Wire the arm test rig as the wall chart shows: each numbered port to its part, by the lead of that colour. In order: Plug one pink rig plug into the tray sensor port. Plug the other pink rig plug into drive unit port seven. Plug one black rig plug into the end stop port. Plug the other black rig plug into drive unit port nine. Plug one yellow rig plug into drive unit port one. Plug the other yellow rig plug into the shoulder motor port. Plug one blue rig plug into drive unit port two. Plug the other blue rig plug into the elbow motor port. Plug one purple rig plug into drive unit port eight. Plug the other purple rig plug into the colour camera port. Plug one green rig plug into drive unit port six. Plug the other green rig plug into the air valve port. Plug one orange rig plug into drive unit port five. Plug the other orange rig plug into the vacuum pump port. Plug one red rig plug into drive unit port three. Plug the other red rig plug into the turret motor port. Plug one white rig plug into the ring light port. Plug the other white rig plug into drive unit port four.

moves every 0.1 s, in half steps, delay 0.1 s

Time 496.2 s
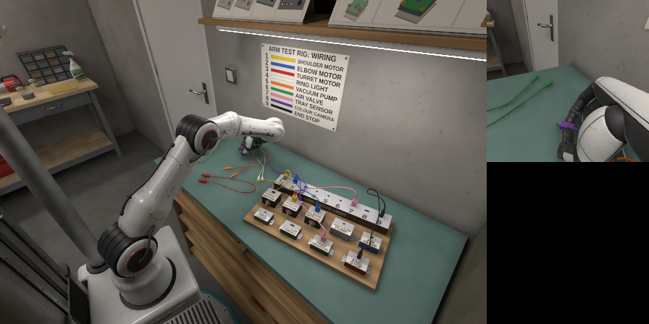C537 R485673509447585506505496600000t524553654i526581657m509563590r485559580l469559573e460582399

Rm500501499r500502499
hold
R501498497
R501496497500502500500
R501486502500510500500
R500474509500518500500
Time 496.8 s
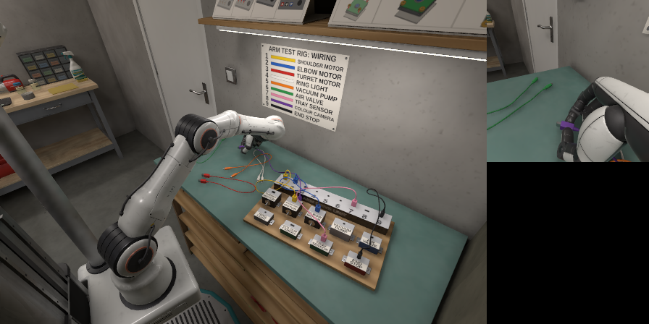C537 R485672509447585506505497600000t524553654i526581657m509564589r486561580l469560572e460582399

R498460514500526500500t501510496i502489494
R500454518502532499500t502512495i503487493
R501448520501536497500t502514494i503485492
R499450521499536498500t503516493i503483490
R497452524499536498500t503517492i503481489
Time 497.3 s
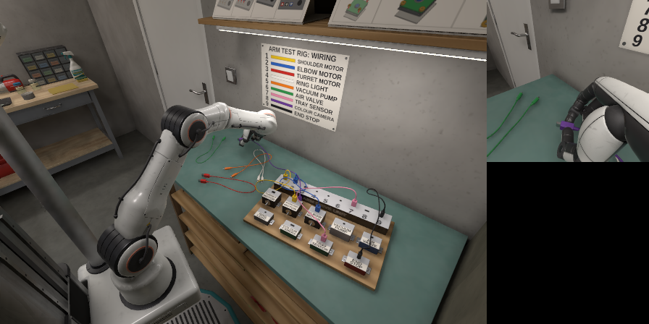C537 R485662515450585519531496595000t524554653i527581657m509564589r486561580l469560572e453571394

R497456529499536498500t503519490i504479487
R493458535499536498500
R493462538499536498500
R492464536499532498500
R491466534501530497500
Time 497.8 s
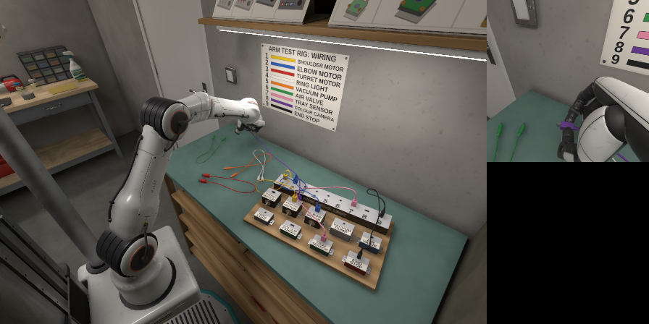C537 R485651525459585534561497579000t524554653i527581657m509564589r486561580l469560572e443564391

R492470533501530497500
R492472531499528498500
R492474529499524498500
R494478523499520498500
R498482517501516497500
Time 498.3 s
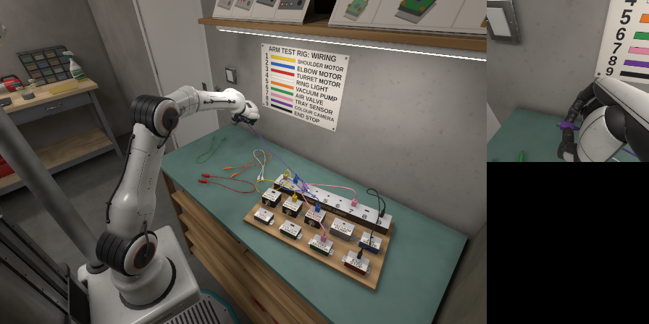C537 R484643535469585543579497561000t524554653i527581657m509564589r486561580l469560572e437563393

R499490507
hold
Rt504516492i503482489r500500499
Rt503512495i501486492m500501498r500501498l500501499
Rt503508497i502490495
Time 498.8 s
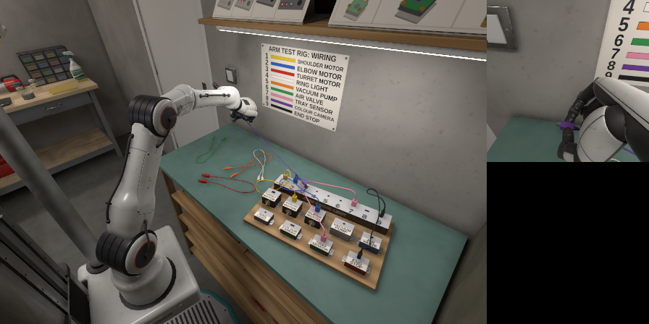C537 R484641537473585546583496555000t524554653i526581657m509564589r486561580l469560572e435563394

Rm500500499
Rl501499500
R501492497500506500500m500499501r500500501l501499501
R500484496501514502500
R497474495502522504500t502510496i502489494m500500501
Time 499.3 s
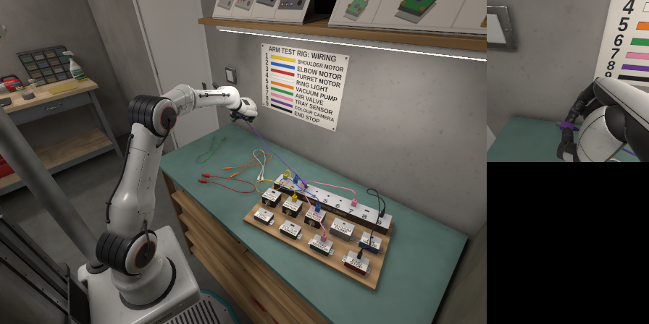C537 R484641537474585546584496554000t524553654i526581657m509564588r486562578l469560571e435563394

R499470494502528504500t502512495i502487493
R500466496502532504500t503514494i503485492
R501462497501534502500t503516492i503483490
R501462497501534502500t503518492i503481489
R500464496500536504500t503519490i503479487
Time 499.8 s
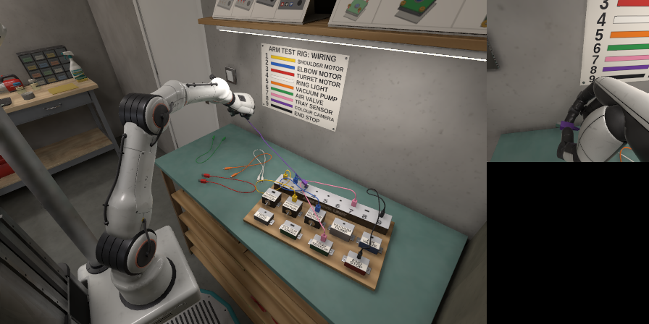C537 R484633537484583553595499531000t524554653i527581657m509564589r486562579l469560572e431561393

R500464496500536504500t504519490
R500464496502534504500
R498466496502534504500i501479487
R498466496502534504500
R499464498500534504500
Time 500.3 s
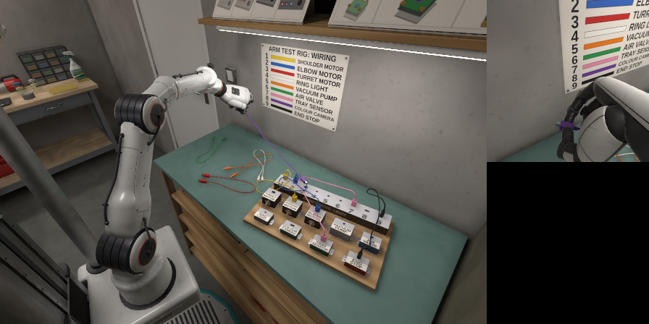C537 R486623537499581558600503498000t524554653i528581657m509564589r486562579l469560572e427562396

R501464497500534504500
R499466498502532504500
R496470497502530504500
R497476499499524503500
R497480499499518503500
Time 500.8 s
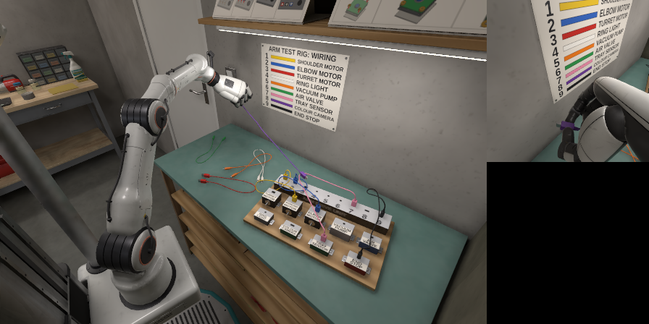C537 R487614537513580558595507468000t523554653i526581657m509564589r486562579l469560572e425569404

R499488498501512502500
hold
hold
Rt505517492i504482489
Rt505513494i503486492m500500498r499500498l500501499
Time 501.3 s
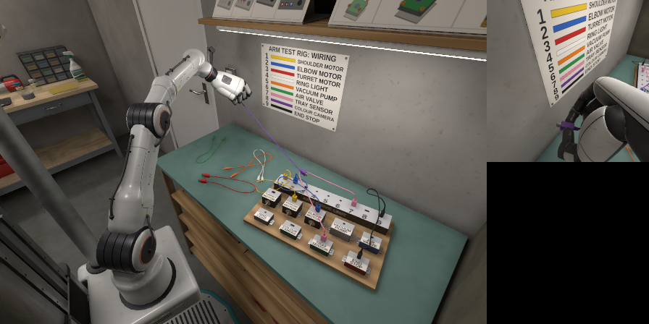C537 R487612537518580557591508460000t523554653i526581657m509564589r486562579l469560572e425573409

Rt504508497i502490495m500501498r499501498
Rm500500499r499500499
Rm500500501l501499501
hold
hold
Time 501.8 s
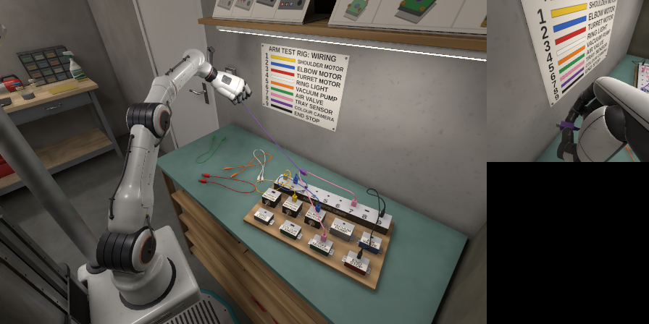C537 R487612537518580557591508460000t524554654i526581657m509565587r485562578l468560571e425573409

hold
hold
hold
hold
hold
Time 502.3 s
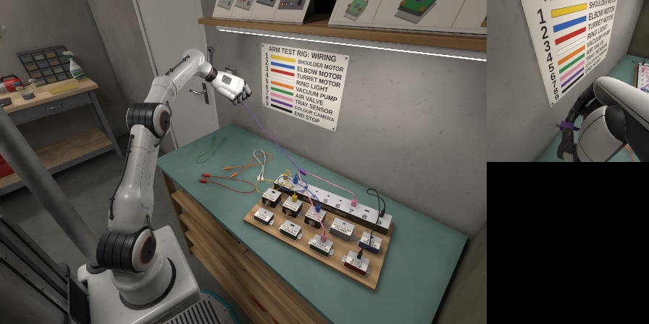C537 R487612537518580557591508460000t524554654i526581657m509565588r485562579l468560572e425573409

hold
hold
hold
hold
hold
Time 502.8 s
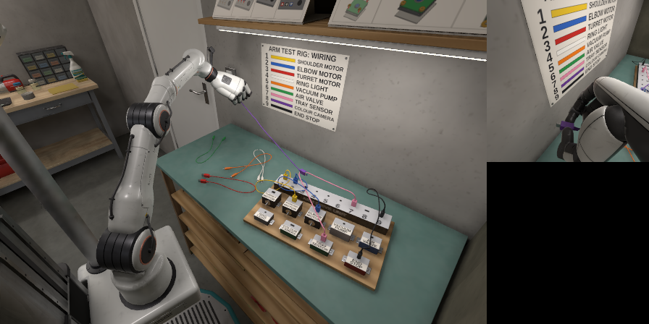C537 R487612537518580557591508460000t524554654i526581657m509565588r485562579l468560572e425573409

hold
hold
hold
hold
hold
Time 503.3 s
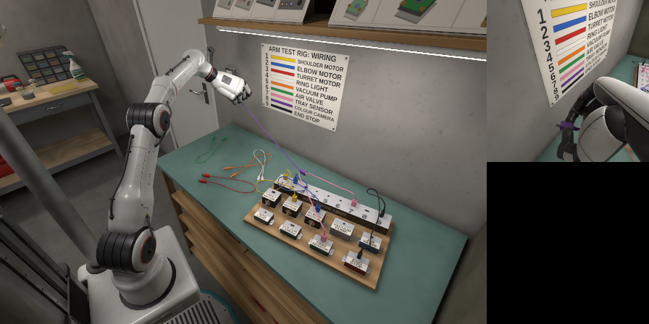C537 R487612537518580557591508460000t524554654i526581657m509565588r485562579l468560572e425573409

hold
hold
hold
hold
hold
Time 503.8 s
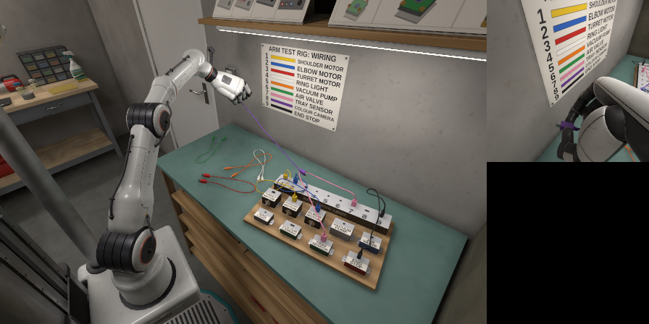C537 R487612537518580557591508460000t524554654i526581657m509565588r485562579l468560572e425573409

hold
hold
hold
hold
hold
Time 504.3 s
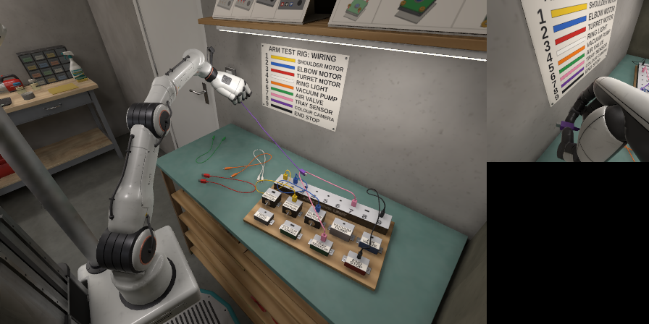C537 R487612537518580557591508460000t524554654i526581657m509565588r485562579l468560572e425573409

hold
hold
hold
hold
hold
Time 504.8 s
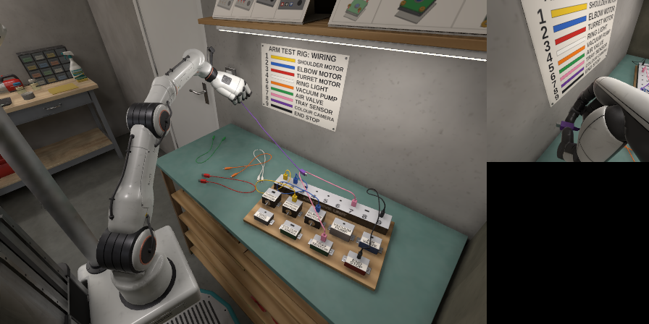C537 R487612537518580557591508460000t524554654i526581657m509565588r485562579l468560572e425573409

hold
hold
hold
hold
hold
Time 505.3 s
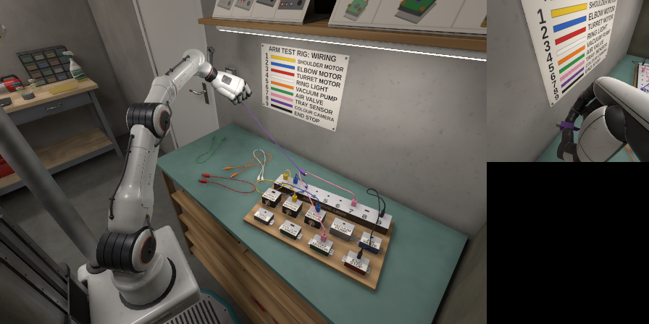C537 R487612537518580557591508460000t524554654i526581657m509565588r485562579l468560572e425573409

hold
hold
hold
hold
hold
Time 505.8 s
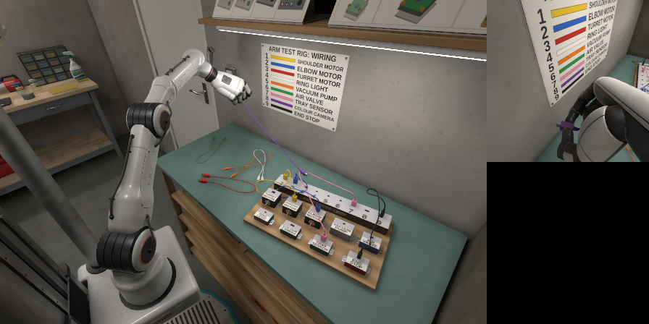C537 R487612537518580557591508460000t524554654i526581657m509565588r485562579l468560572e425573409

hold
hold
hold
hold
hold
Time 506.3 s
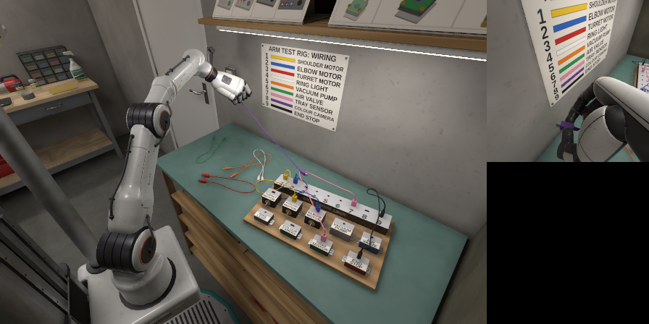C537 R487612537518580557591508460000t524554654i526581657m509565588r485562579l468560572e425573409

hold
hold
hold
hold
hold
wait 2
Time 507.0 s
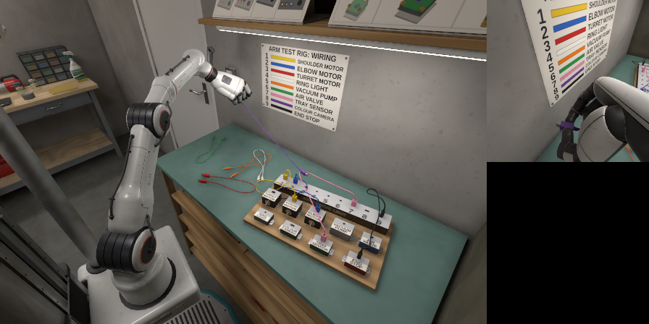C537 R487612537518580557591508460000t524554654i526581657m509565588r485562579l468560572e425573409

hold
hold
hold
hold
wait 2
R510502484495498498500
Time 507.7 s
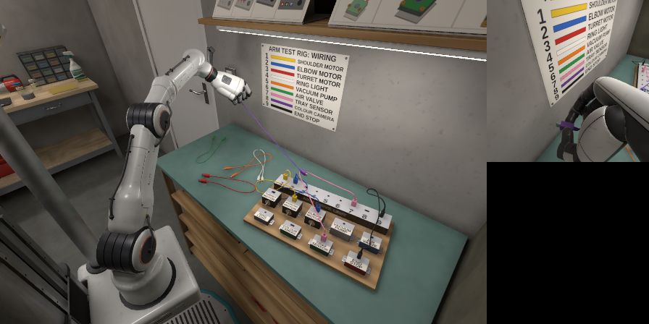C537 R487612537518580557591508460000t524554654i526581657m509565588r485562579l468560572e425573409

R522508468489494497500t503509496i502489493m500499501r500500501
R537514454487492496500t503508497i502490494
R547518444484490495500t502510496i502488493
R557522432478486493500t503513494i503486492
R565526421473484491500t503515493i503484491
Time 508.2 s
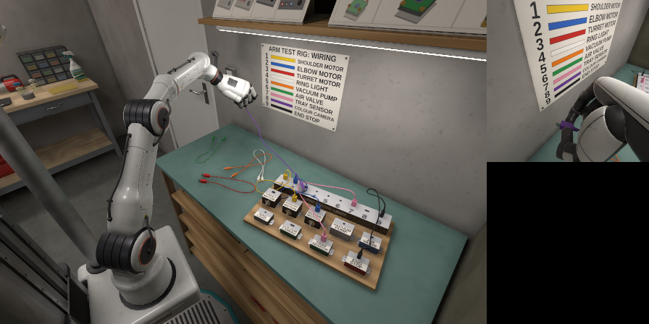C537 R494615528517585550594501465000t525553654i526581657m509564589r485561579l468560572e427568403

R572530413470484491500t503517492i504482490
R575530409469482489500t503519490i504481488
R579522409469482489500t503520490i502479487
R583512412470482491500i498479486
R586504415470482491500i501479487
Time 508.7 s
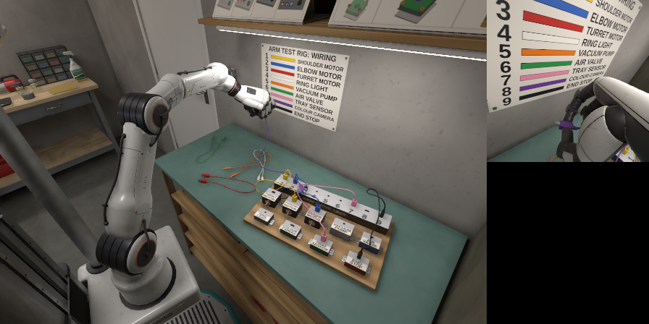C537 R515624504519594528598485484000t525554653i529580657m509564589r485561580l468560572e432560391

R590500413469482489500
R589496415471484488500
R589496415471484488500
R589498415469482489500
R591498414469482489500
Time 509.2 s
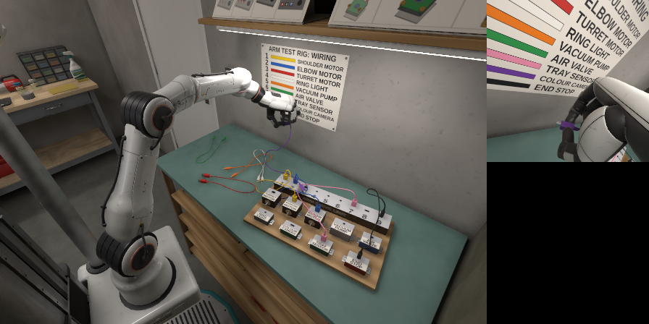C537 R539625480525597504597475507000t524554653i526581657m509564589r485561580l468560572e438557383

R589496415471482488500
R587498416471482488500
R589498415471482488500
R591500414471482488500
R586500415471482488500
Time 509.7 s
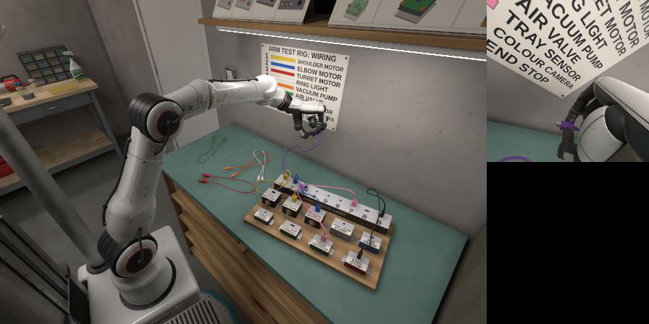C537 R565625456535592481590472532000t524554653i526581657m509564589r485561580l468560572e445557378

R585500415471482488500
R588500414470482486500
R590500413471480488500
R588502414471480488500
R584502411470482486500
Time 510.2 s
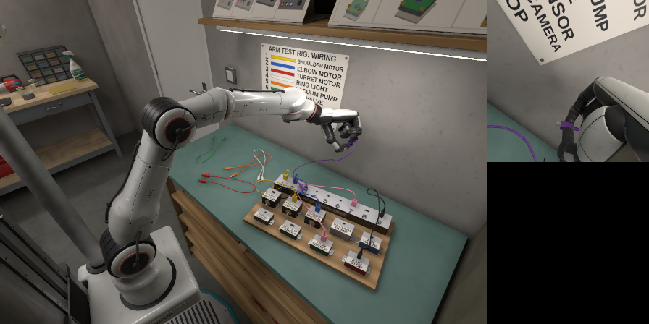C537 R590625432548580464580476555000t524554653i526581657m509564589r485561580l468560572e453559373

R564516406468480487500
R539528401468480487500
R504536412473482487500t506519490i504480488
R480538431479486490500t504520490i504479487
R470540441481488494500t503518491i504481489m500501499r500500499
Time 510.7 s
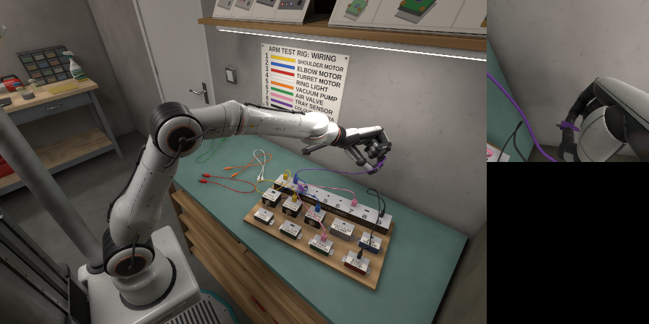C537 R605631407564561453566488574000t524554654i526581657m509564589r485561580l468560572e457558365

R471546448483490493500t503516492i504483490
R473552449484492495500t503518491i504481489
R480552465489494497500t504520490i503479487
R489552479494498497500t503520490m500500501
R495548491
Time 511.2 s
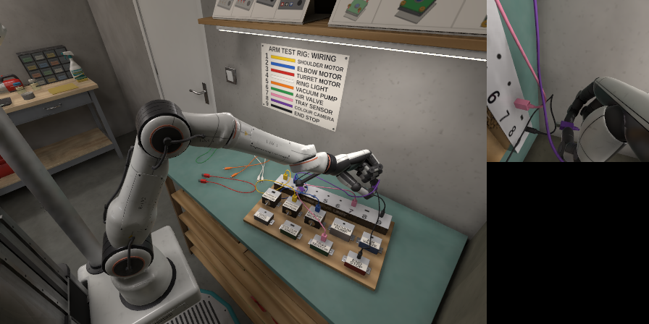C537 R598643394571551452558495581000t523554654i526581657m509565588r485561579l468559572e453555360

R498536496498500501500
R497518499
Rt504516492i504483490m500500499
Rt503511495i503487493m500500498r500501498l500501499
R499498498t502508497i500489495r500501499
